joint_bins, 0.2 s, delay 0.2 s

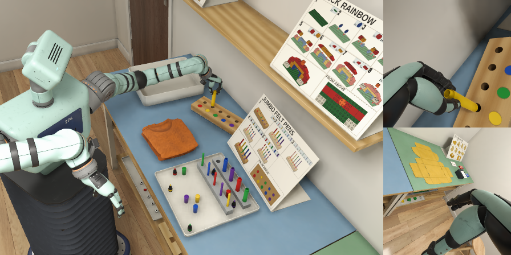R joints 138 71 -104 115 -110 81 -131, 478 -144 1187, 0 0 -100, 100 0 0, 81, tips 13 -10 103, 18 89 104, 3 90 105. L joints -13 58 51 78 69 -86 40, 254 780 919, 0 0 -100, -56 -83 0, 11, tips 13 -26 105, 18 -52 106, 3 -49 105. Torso joints 246. Base. Camera 1005 -553 2064, -41 62 -67, 81 58 5

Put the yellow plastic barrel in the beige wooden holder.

128 128 128 128 128 128 128 255 128 128 128 128 128 128 128 128 128 129 126 126 127 126 131 126 0 128 128 128 128 128 128 128 128 128 128 128 128 128
